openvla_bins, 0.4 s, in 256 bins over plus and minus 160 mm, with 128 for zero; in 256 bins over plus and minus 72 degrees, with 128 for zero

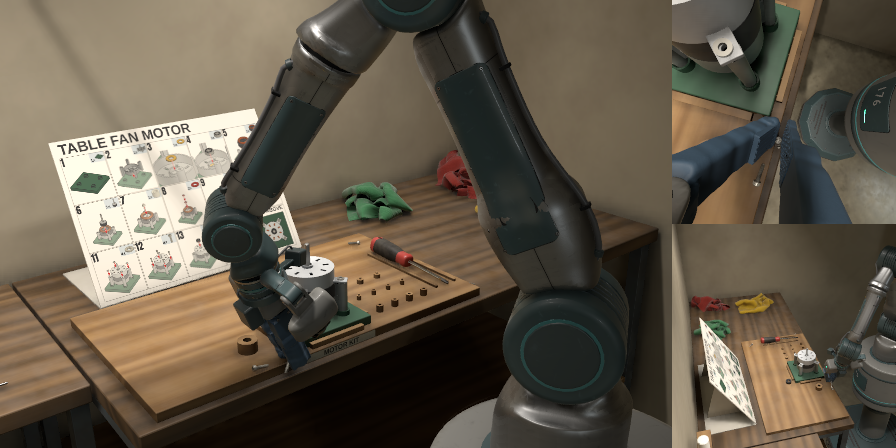R -57 189 1083, 29 77 57, 60 32 -73, 8. Base. Camera 579, -2 -94 -35

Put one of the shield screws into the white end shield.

124 108 130 130 129 124 20 128 128 128
